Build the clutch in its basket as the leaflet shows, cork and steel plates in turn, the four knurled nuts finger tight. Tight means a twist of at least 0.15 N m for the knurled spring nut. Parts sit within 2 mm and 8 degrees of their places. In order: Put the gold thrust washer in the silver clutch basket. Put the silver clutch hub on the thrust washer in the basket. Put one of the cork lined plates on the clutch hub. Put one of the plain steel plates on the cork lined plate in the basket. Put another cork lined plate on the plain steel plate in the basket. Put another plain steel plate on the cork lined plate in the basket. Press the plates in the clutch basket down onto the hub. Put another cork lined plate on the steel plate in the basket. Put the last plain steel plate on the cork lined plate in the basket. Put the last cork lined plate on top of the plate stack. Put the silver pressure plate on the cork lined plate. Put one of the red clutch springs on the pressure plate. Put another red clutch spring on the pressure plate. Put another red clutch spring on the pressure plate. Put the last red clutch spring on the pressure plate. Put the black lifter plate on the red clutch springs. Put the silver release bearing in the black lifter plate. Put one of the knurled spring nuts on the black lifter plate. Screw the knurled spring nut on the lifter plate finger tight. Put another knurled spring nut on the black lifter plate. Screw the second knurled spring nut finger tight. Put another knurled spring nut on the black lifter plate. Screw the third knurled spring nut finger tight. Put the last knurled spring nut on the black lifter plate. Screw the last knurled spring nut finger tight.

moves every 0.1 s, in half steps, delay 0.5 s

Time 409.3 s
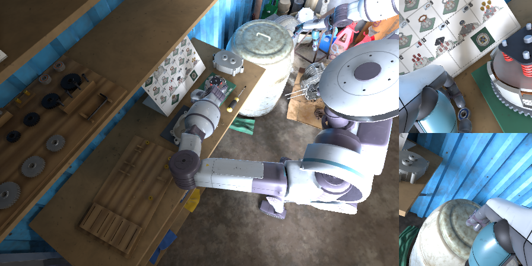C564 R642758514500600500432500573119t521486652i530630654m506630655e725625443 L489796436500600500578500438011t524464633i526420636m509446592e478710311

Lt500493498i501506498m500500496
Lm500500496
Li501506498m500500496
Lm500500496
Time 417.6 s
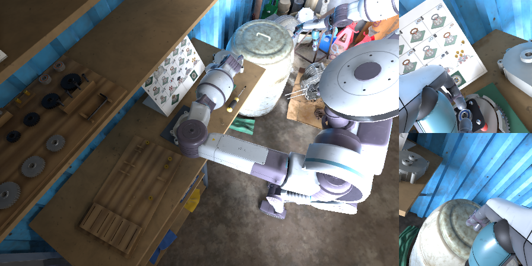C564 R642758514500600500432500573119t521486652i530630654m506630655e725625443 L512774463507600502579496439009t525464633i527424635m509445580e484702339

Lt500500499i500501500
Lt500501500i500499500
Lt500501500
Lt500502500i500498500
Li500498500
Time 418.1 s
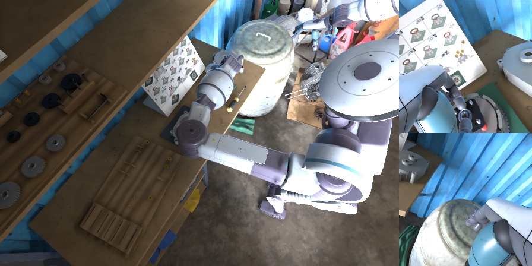C564 R642758514500600500432500573119t521486652i530630654m506630655e725625443 L512774463507600502579496439009t525464634i526424636m509444581e484702339

Lt500505500i499495500
Lt500502500i499495499m500501505
Lt499500500m500500507
Lt500498500m500500507
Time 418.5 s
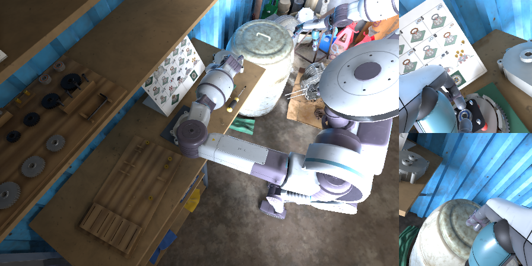C564 R642758514500600500432500573119t521486652i530630654m506630655e725625443 L512774463507600502579496439011t525465633i526423636m509444581e484702339

L500488498m500500506
L497468494m500501505
L485456474e489468472
L467462439e478468437
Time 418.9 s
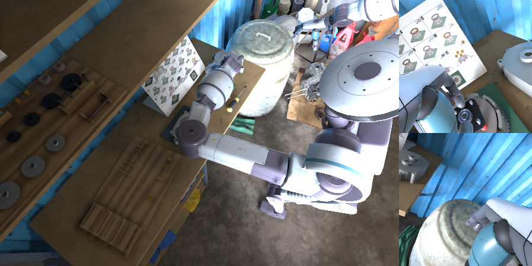C564 R642758514500600500432500573119t521486652i530630654m506630655e725625443 L512774463507600502579496439017t525469633i526419636m509445582e484702339

L451474411500498500500e471478406
L445484398e472486393
L442490397498498500500e478488392
L443494399498498502500e485490393
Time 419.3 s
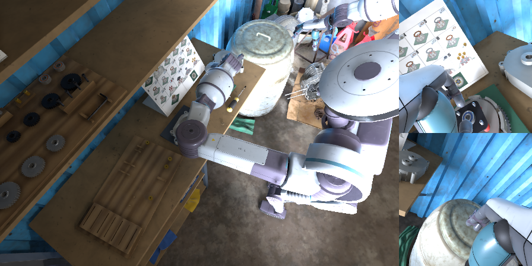C564 R642758514500600500432500573119t521486652i530630654m506630655e725625443 L511770462507600502579496439015t525467633i526417635m509446592e484700338

L443498401498498502500e488492390
L445498398e494494389
L442496397498498500500e500494388
L441496397498498502500e505494385
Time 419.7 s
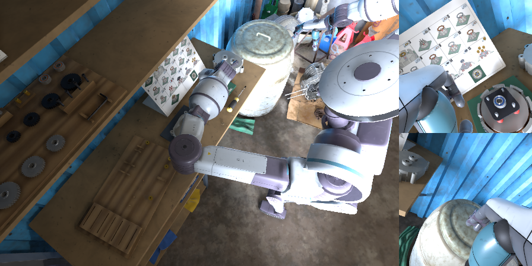C564 R642758514500600500432500573119t521486652i530630654m506630655e725625443 L501765444506600503580497440015t525467633i526417635m509446593e479695321

L442500397e510496390
L443502399498498500500e516498387
L443502399498498500500e521500392
L443500401e527496391
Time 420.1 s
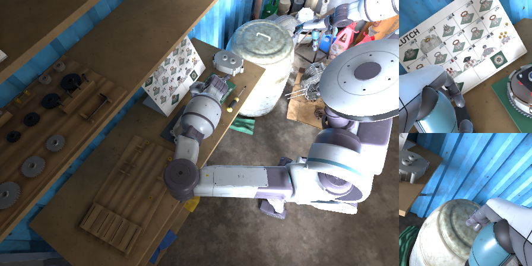C564 R642758514500600500432500573119t521486652i530630654m506630655e725625443 L490764423505600502580498441015t525467633i526417635m509446593e476694298

L444508396498498500500e530502399
L441502399498498502500e536500396
L443510399498498502500e539506401
L443512399e544504405
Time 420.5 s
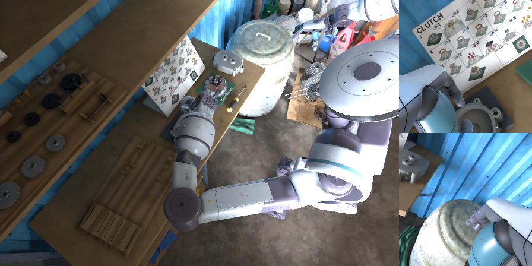C564 R642758514500600500432500573119t521486652i530630654m506630655e725626443 L477764402503600502581498442015t525467633i526417635m509446593e478693274

L445522400498498502500e543512415
L444524403e544506421
L448540406498498502500
L452550413
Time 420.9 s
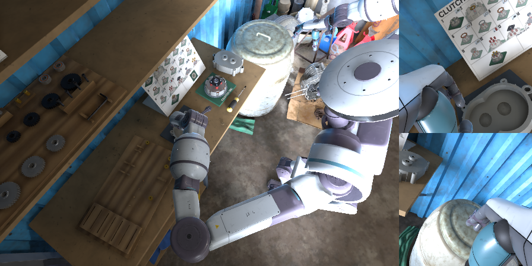C564 R642758514500600500432500573119t521486652i530630654m506630655e725625443 L465765381502600501582499442015t525467633i526417635m509446593e484693252

L464558435500498500500
L477558462500498500500
L489542486
L497520496
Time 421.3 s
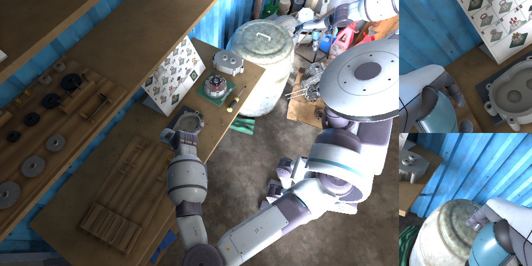C564 R642758514500600500432500573119t521486652i530630654m506630655e725626443 L454770360501600501582500443015t525467633i526417635m509446593e493695233

hold
hold
hold
L501516506e494500509
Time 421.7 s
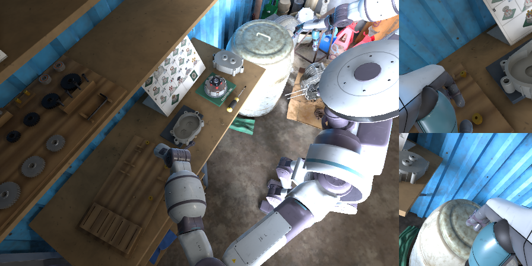C564 R642758514500600500432500573119t521486652i530630654m506630655e725625443 L447781348500600500583500444015t525467633i526417635m509446593e499699224

L501532514e489506516
L501538516e487510519
L500534512
L501530504
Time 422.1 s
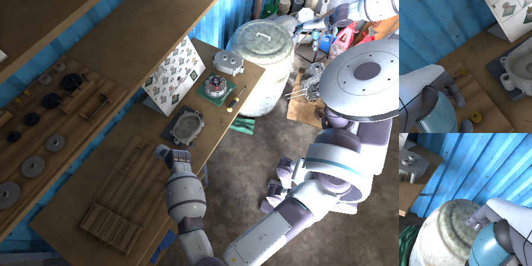C564 R642758514500600500432500573119t521486652i530630654m506630655e725625443 L447782348500600500583500444015t525467633i526417635m509446593e499700224

L502524500
L502514500
hold
hold
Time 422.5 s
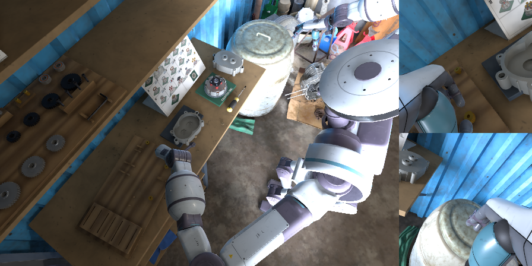C564 R642758514500600500432500573119t521486652i530630654m506630655e725626443 L447788351500600500583500444015t525467633i526417635m509446593e498701227

hold
Lt499497500i500503500
Lt500495500i501505500
L500502500
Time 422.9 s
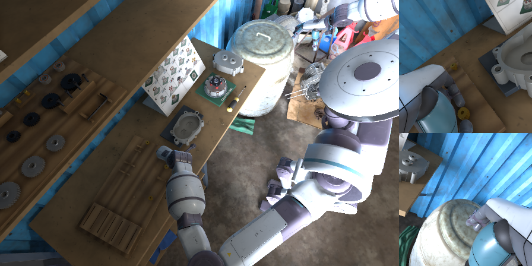C564 R642758514500600500432500573119t521486652i530630654m506630655e725625443 L447792351500600500583500444015t525467633i526417635m509446593e497703228

Lt500497500i500505500
Li500504501
Li501504501
Lt500503500i500502500
Lt500500499i500502499m500500499
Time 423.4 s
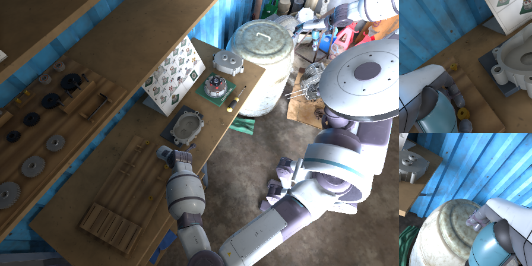C564 R642758514500600500432500573119t521486652i530630654m506630655e725625443 L447792351500600500583500444013t524466633i526418635m509446593e497703228

Lt500496498i500504498m500500496
Lt501494497i501505497
L500496500i501505497m500500496
L500490500t501493498i501507497m500500496
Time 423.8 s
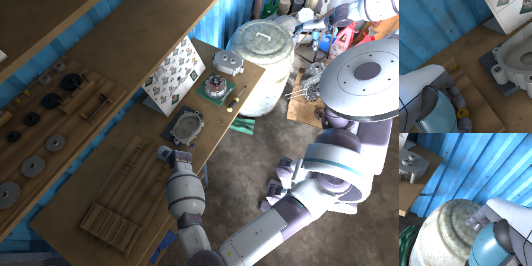C564 R642758514500600500432500573119t521486652i530630654m506630655e725625443 L447792351500600500583500444007t524462634i526424636m509446593e497703228

L500484500m500500496
L500478500m500500496
L500474500m500500496
L500470500m500500496
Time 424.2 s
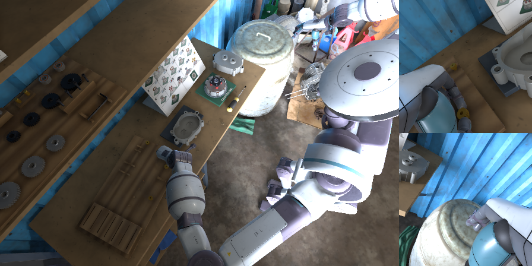C564 R642758514500600500432500573119t521486652i530630654m506630655e725625443 L447793351500600500583500444005t524462633i527426635m509446590e497703228

L500474500
Lm500499497
hold
hold
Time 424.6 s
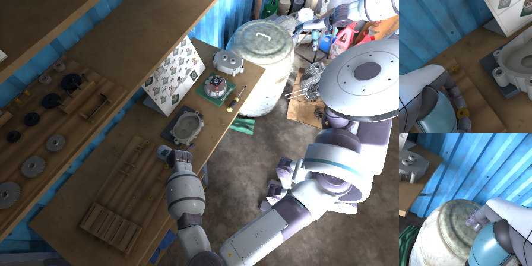C564 R642758514500600500432500573119t521486652i530630654m506630655e725625443 L447790351500600500583500444005t524461633i527427635m509446585e497702228

hold
L503478504500496500500e498488502
L508454513500490500500e494480509
L519434535500486502500e484478523
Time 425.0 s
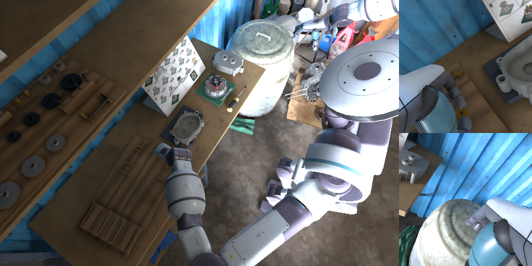C564 R642758514500600500432500573119t521486652i530630654m506630655e725625443 L447785351500600500583500444005t524461633i527427635m509446581e498701227

L533432559500484500500e470478546
L541438582498480500500
L550452595498478500500
L553466602498474500500e444488614
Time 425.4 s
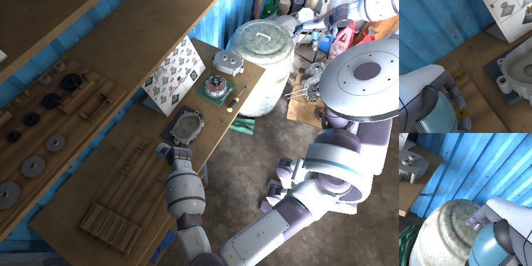C564 R642758514500600500432500573119t521486652i530630654m506630655e725625443 L448782351500600500584500446005t524461633i527427635m509445579e498700227

L556476604500472500500e446488628
L556482604500472500500e451492635
L558488603498472500500e458496640
L558490605498474500500e466498647
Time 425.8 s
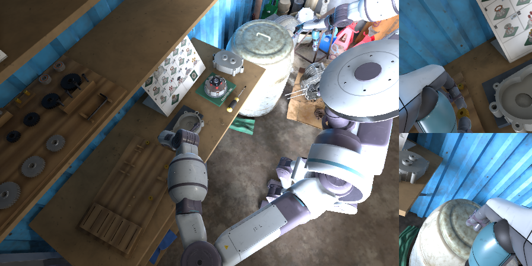C564 R642758514500600500432500573119t521486652i530630654m506630655e725625443 L453770362500600501590501455005t524461633i527427635m509445579e492696235

L556494608498478500500e476500647
Re496498499 L556500606498480500500e484506645
L556496606500480500500e494504643
L558502603500480500500e501510640
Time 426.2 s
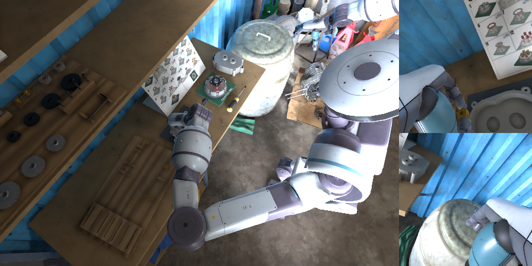C564 R642758514501600500432500573119t521486652i530630654m506630655e725625443 L466764385500600501597501476005t524461633i527427635m509445579e482694259

L556496604500478500500e512508642
L558502603498478500500e520506641
L558502605500478500500e530472643
L556502606500476500500e543440647
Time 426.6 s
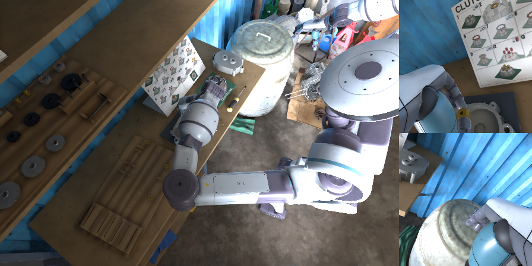C564 R642758514501600500432500573119t521486652i530630654m506630655e726626443 L477763407500600500600500492005t524461633i527427635m509445579e476694289

L556500604500474502500e550458641
L556502604500470502500e557486634
L557508601500470500500e565504631
L553508600500478500500e564528614
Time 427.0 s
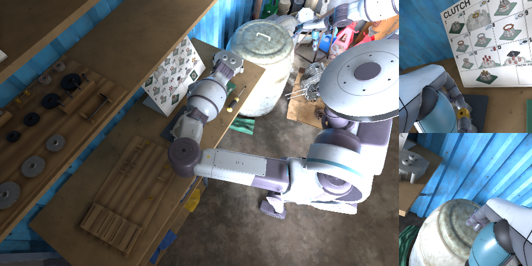C564 R642758514501600500432500573119t521486652i530630654m506630655e725625443 L489764428500600500600500508005t524461633i527427635m509445579e478696318

L552518594500488500500e560554597
L540524574502492502500e550550572
L525522550502494502500
L512516522
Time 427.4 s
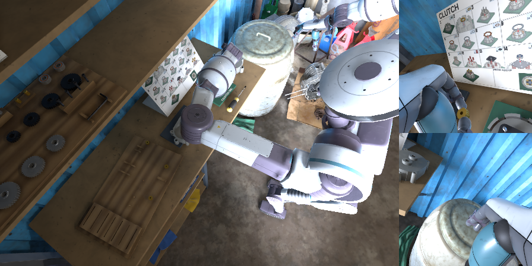C564 R642758514500600500432500573119t521486652i530630654m506630655e725626443 L501764450500600500596500528005t524461633i527427635m509445579e488689348

hold
hold
hold
L498506500
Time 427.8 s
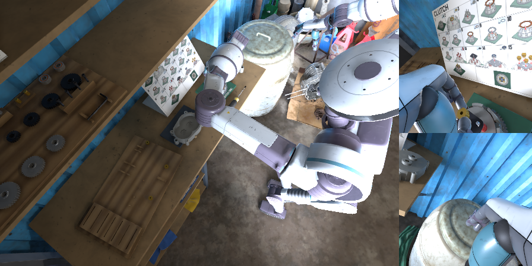C564 R642758514500600500432500573119t521486652i530630654m506630655e725626443 L510768467500600500593500538005t524461633i527427635m509445579e501696369

L498512502
L498516500
L498514500
L500514498
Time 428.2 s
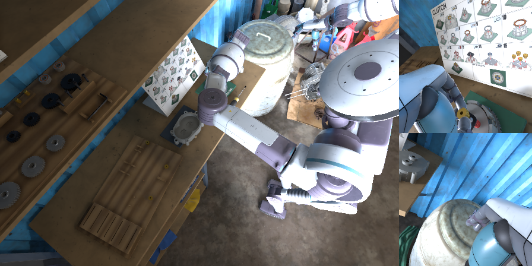C564 R642758514500600500432500573119t521486652i530630654m506630655e725626443 L511769469500600500592500538005t524461633i527427635m509445579e503698372

L500512500
L500508500
hold
hold
